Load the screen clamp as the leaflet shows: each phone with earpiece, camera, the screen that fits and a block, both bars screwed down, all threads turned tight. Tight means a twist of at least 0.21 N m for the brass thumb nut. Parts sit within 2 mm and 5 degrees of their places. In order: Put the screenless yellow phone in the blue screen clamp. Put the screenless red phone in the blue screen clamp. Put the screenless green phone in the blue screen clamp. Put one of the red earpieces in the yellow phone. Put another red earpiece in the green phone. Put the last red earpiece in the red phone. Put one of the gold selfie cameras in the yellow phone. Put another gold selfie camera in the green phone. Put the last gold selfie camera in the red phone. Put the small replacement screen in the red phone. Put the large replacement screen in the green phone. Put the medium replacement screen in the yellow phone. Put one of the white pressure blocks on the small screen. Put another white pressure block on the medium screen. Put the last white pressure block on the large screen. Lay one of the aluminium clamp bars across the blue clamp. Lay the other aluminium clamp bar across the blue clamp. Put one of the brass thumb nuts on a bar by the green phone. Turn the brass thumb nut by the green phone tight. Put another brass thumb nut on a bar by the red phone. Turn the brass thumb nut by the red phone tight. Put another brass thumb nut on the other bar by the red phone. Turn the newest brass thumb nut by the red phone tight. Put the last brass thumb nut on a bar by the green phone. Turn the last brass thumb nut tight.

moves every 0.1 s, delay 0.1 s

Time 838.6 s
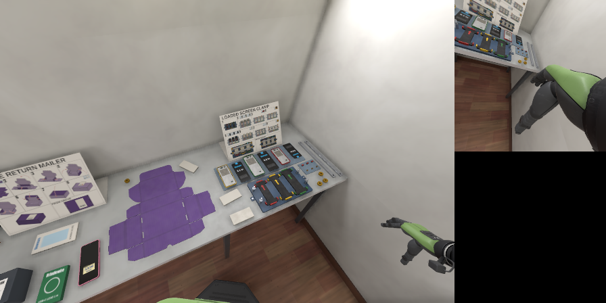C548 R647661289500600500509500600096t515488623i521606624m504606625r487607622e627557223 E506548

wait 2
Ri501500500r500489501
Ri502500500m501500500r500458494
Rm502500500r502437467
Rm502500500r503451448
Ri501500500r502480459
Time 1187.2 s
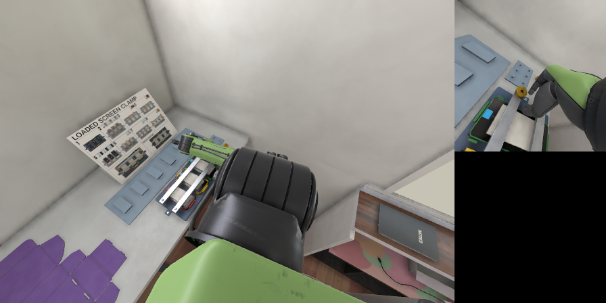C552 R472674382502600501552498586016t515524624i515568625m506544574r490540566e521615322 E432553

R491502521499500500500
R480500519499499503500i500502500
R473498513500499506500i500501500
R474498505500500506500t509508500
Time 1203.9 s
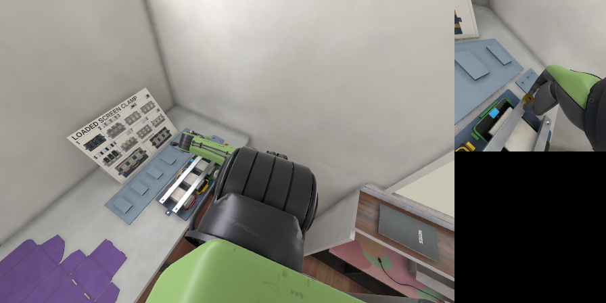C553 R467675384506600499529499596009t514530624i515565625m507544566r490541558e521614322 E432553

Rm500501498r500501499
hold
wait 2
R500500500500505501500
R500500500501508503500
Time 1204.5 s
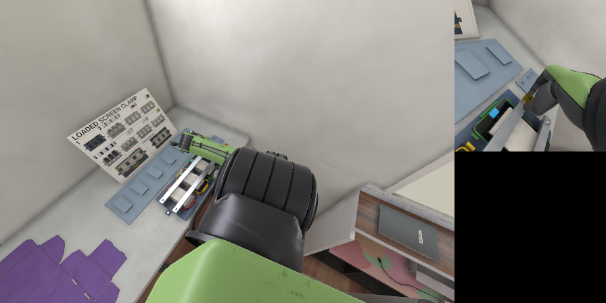C553 R467675384506600499530499595009t514530624i515565625m507545563r490543556e521614322 E432553

R501500500501510503500
R501500500501510503500t508537483r500501500
R501500500500510502500
R501500500500510502500
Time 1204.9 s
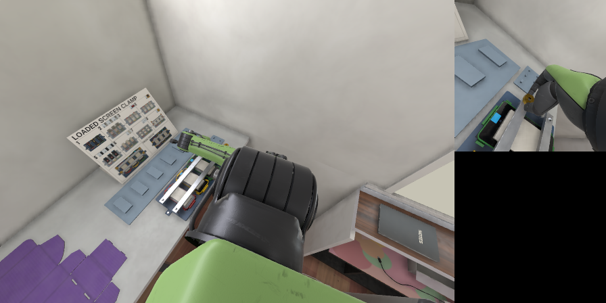C553 R467675384501600500542500591009t512530624i516565625m507545563r490543556e519615322 E432553

R501500499501510502500
R502500499501511502500
R502500499500511501500t512537482
R502500499500511501500
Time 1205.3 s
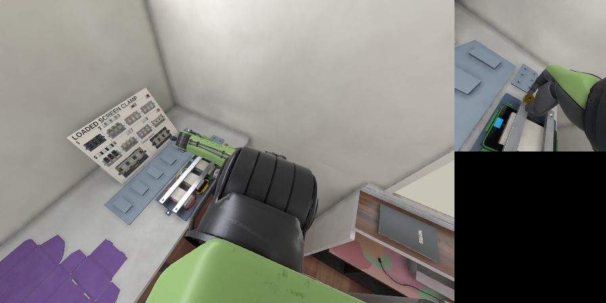C553 R467675384498600501554501584009t510530624i516564625m507545563r490544556e517615322 E432553

R502500499500510501500
R502500498500511501500t515538482
R501500498499511500500
R501500498499510500500t517538482
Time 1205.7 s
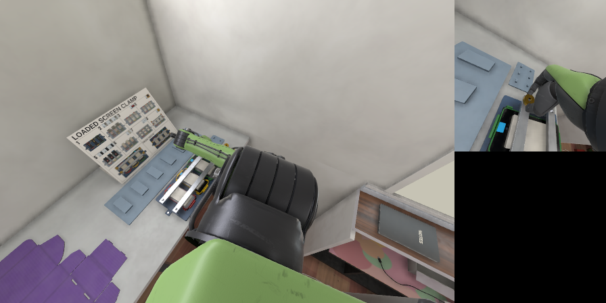C553 R467675384496600501565502576009t509530624i517564625m507545563r490544556e514615322 E432553

R501500498499507499500
Rt518539481
hold
hold
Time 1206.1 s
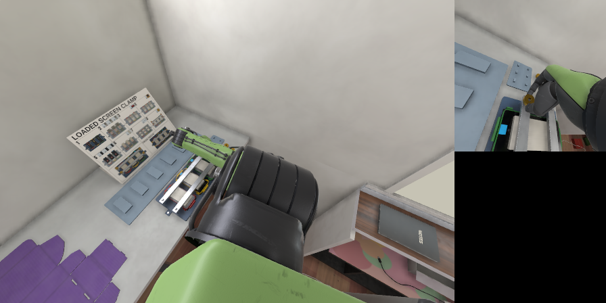C553 R467675384496600500570502571010t509530624i517564625m507545563r490544556e511615323 E432553

R501499498500505500500t519539481i505467484
R501499498499509500500
R501499498499511499500
R498498501500511500500i506469486
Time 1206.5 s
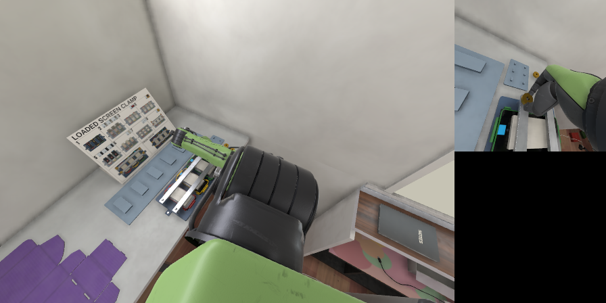C553 R468675384497600500575502566009t514530624i515563625m507545563r490544556e510615323 E432553

R496499504500511500500
R496499504499510500500
hold
hold
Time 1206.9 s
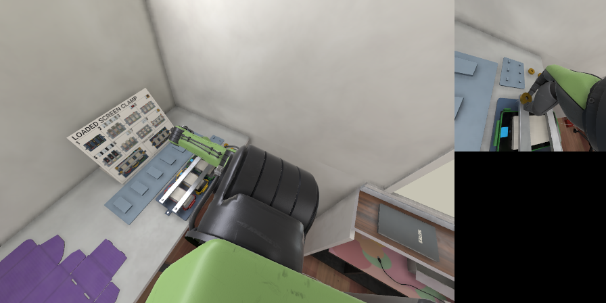C553 R468675384498600499583503555008t514531624i516563625m507545563r490544556e505614324 E432553

R497499504501501501500t515538481i506469485
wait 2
R499501501500500500500
hold
R499500501
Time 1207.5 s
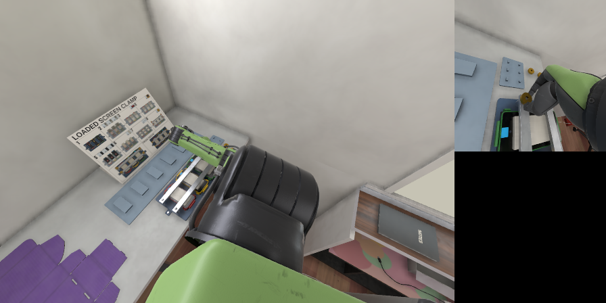C553 R468675383498600499584502555008t514531624i515563625m507545563r490544556e505614324 E432553

hold
Rt502532484i506472485
hold
hold
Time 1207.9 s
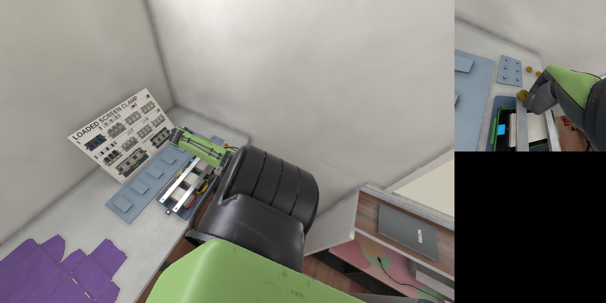C552 R469676382499600498584502554000t516537623i516557623m507545563r490544556e505615324 E432553

Rt506521489i505474486
Rt506512493i505479488
Rt505499500i503491496m500500502r500498503
R491497504t504479506i500510503m499499507r500497506
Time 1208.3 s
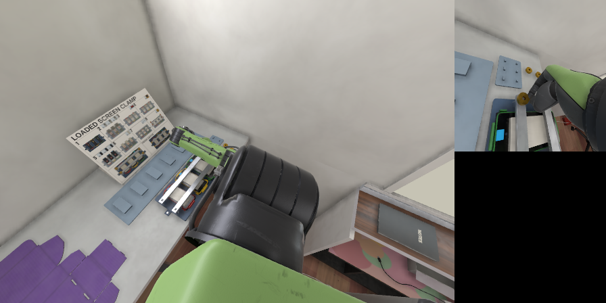C553 R470676383499600498584502554000t511552616i517552622m507545563r490544556e505614323 E432553

Rt502469507i499520505r500499505
Rt502469506i497522504m500499508r500499507
Rt504467507i499513502m500500506
Rt510476504i499503500
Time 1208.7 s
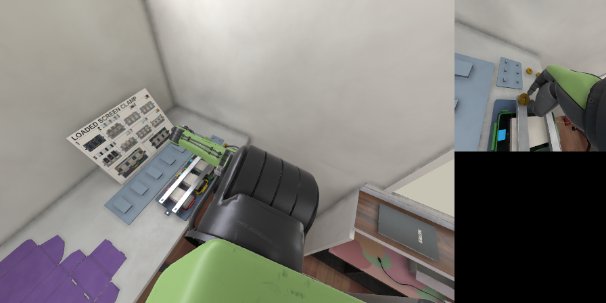C553 R468675383498600499584502554009t507533620i517571627m506543570r490541563e504614324 E432553

R500500500t503495501i499498499
R502500500t501505500
R502500500t499508500
hold
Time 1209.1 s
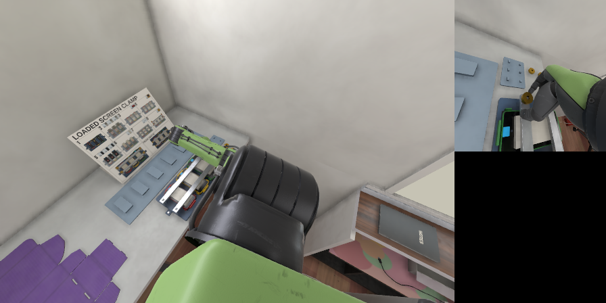C553 R468675383498600499584503554027t515517624i515573626m506544574r490540566e505614323 E432553

hold
Rt500501500
hold
hold
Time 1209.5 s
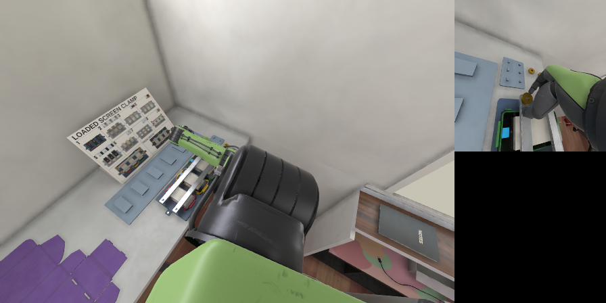C553 R469676383498600499584502555022t515521624i515573626m506544574r490540566e505614323 E432553

hold
R499500500
R498499500500498500500
R497499502501491501500
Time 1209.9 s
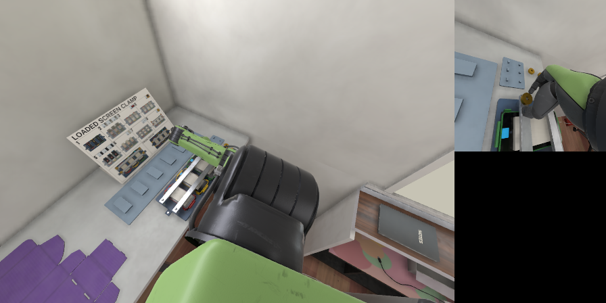C553 R468675383498600499584503555022t515521624i515573626m506544574r490540566e505614323 E432553

R497499503502484502500t500501501
R498499502502481501500
R499499501502481500500
R499500500501481499500
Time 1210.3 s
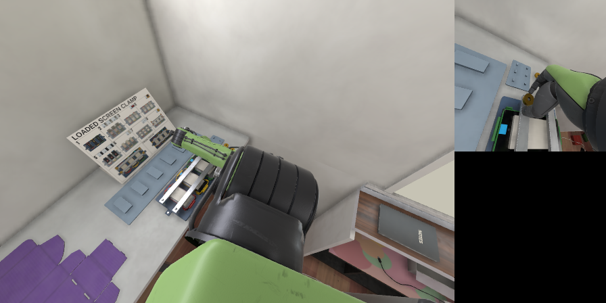C553 R467675384496600500570502572021t515522625i515573626m506544574r490540566e510615323 E432553

R499500500500480498500
R499500500500480497500
R499500500500481496500
R499500500499481495500
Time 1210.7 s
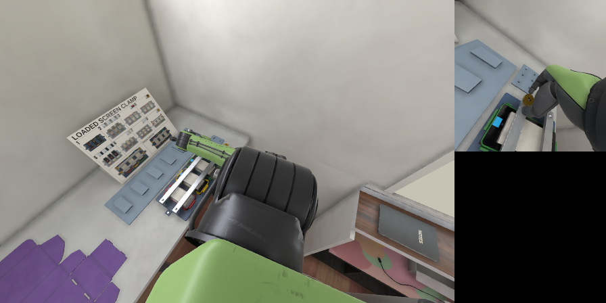C553 R467675384500600500547500588021t515522625i515573626m506544574r490540566e517615322 E432553

R498500500499483495500
R498500499499490497500
R499500499
hold
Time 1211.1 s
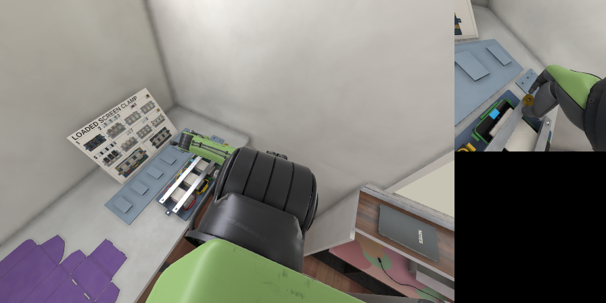C553 R467675384506600499530499596021t515522625i515573626m506544574r490540566e520614322 E432553

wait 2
Rt500503500i499497500
Rt500506500i499493500
R500500500t500506500i500493500
Rt500506500i500492500
Rt500505500i501492500
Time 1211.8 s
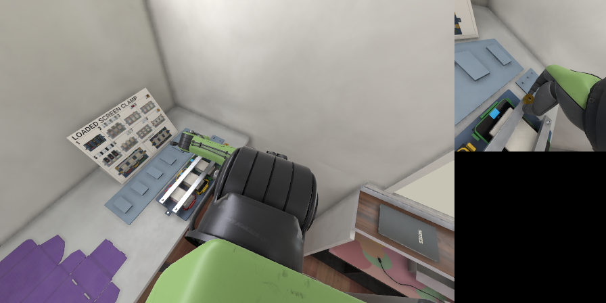C553 R467675384506600499530499595013t515528625i515567626m506544574r490540566e520614322 E432553

Rt501508498i502490498m500500499
Rt502522492i504477491m500500497r500500497
Rt504534484i506465482
Rt505537482i507463480m500500497r500500497
Rt505538482i507462480m500500497r500500497
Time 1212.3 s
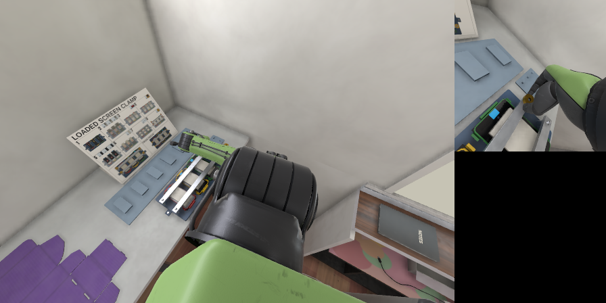C553 R467675384506600499530499595009t515529624i516564626m506544572r490540564e520614322 E432553

Ri507463481m500500497
Rt505537483m500500497r500500497
R500499499500502501500m500500497r500501497
R500499499500506502500
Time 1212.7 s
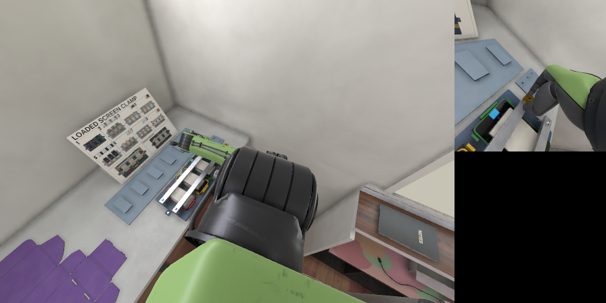C553 R467675384506600499530499595009t515530624i515563626m506544568r490540560e520614322 E432553

R500499499501509503500t505538482m500500497r500501497
R501499499501510503500
R501499498501510503500m500500497r500501498
R501499498500510502500
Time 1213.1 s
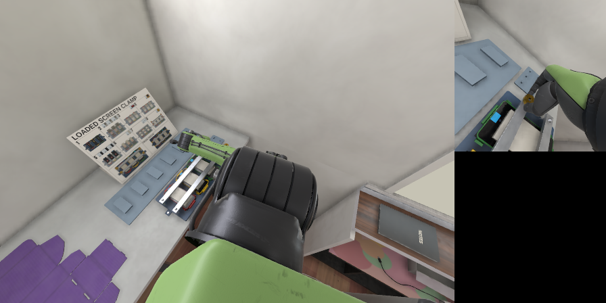C553 R467675384502600500540499592009t513530624i515563626m506544565r490542557e519615322 E432553

R502499498500510502500
R502499498500510502500t510537483m500501499r500501500
R502499498500510501500
R502499498500510501500
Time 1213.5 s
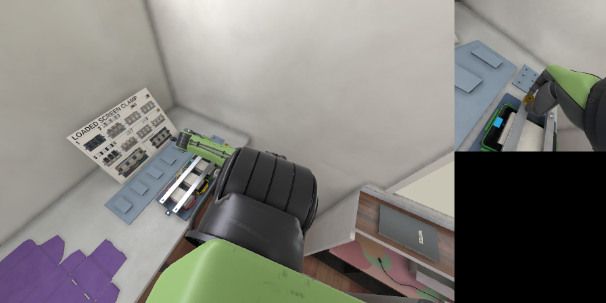C553 R467675384498600500552501586009t510530624i516563626m506544563r490543556e517615322 E432553

R502499497500510501500t513538482
R502499497500511501500
R502499497499511500500
R502499497499511500500
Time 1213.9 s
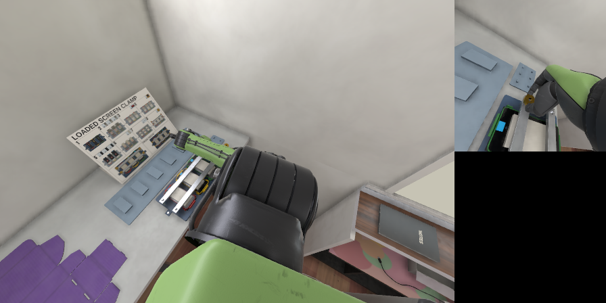C553 R467675384496600501562502578009t509530624i516563626m506545562r490543556e515615322 E432553

R502499497499509500500t516538482
hold
Rt519538482
hold
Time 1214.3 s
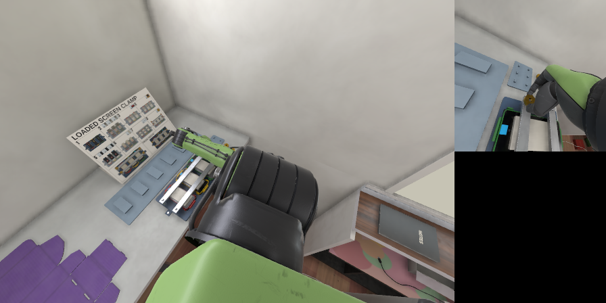C553 R467675384496600501570502571009t507530624i517563626m506545562r490543556e512615322 E432553

hold
R502499496499505499500t520539482i506464482
R503499496498509499500
R503499496498512499500t521539481
R502498496499512499500
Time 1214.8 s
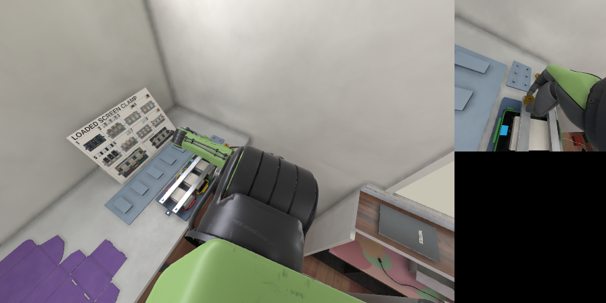C553 R467675384496600501573503568009t508530624i517563626m506545562r490543556e510614322 E432553

R502498496499512499500
R502499496498511499500
R502499496498508499500t522540480i506465482
hold
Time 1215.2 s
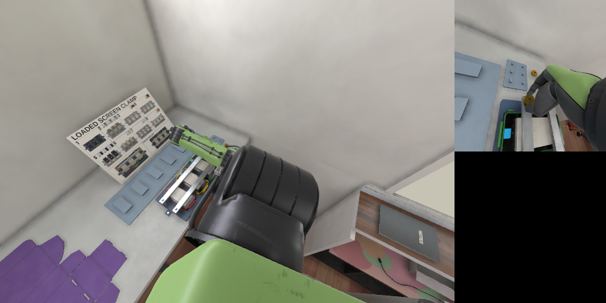C553 R468675384496600500582503557010t508529624i517563626m506545562r490543556e506614323 E432553

hold
R502498495499506499500
R501498495499510499500
R501499496499512499500
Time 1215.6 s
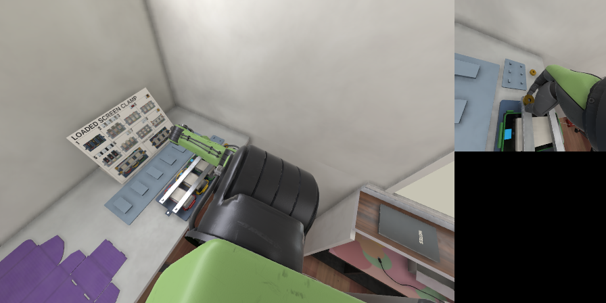C553 R468675384497600499584503554010t510529624i517563626m506545562r490543556e505613323 E432553

R499498498500512500500i507466484
R497498504500511500500
R496498507500510500500t501537483i507467482
R497498510501507500500
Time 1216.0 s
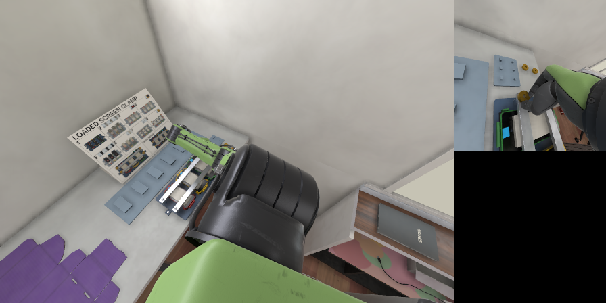C552 R468675383499600498591502541004t521532624i516558625m506545562r490543556e500613325 E432553

R497498510501503501500
Rt507529485
Rt506514492i506471484
R491496506
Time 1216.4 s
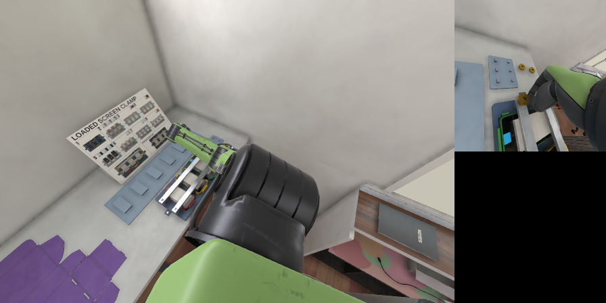C553 R469676383500600497594501535000t511552617i517553623m506545562r490543556e497612325 E432553

Rt508514493
Ri506471482
R492493507e498494502
R498501501500500500500t509514492e500500500 B500500500
